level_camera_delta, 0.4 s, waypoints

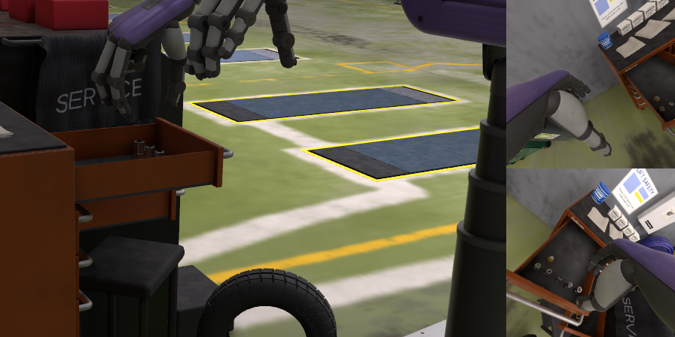R -211 379 1751, -2 99 15, -87 5 -49, 86, tips 26 19 218, 41 130 219, 11 134 219, -17 70 116, -37 68 104. L -3 230 1440, 0 100 0, 78 0 63, 168, tips 26 18 216, 37 -182 218, 7 -183 219, -22 -184 213, -49 -181 180. Camera 693, 2 28 96, 100 -5 0

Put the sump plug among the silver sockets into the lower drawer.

R509517454506504502466t500518500i500480500m500480500r500500500l500500500 L500500500500500500500
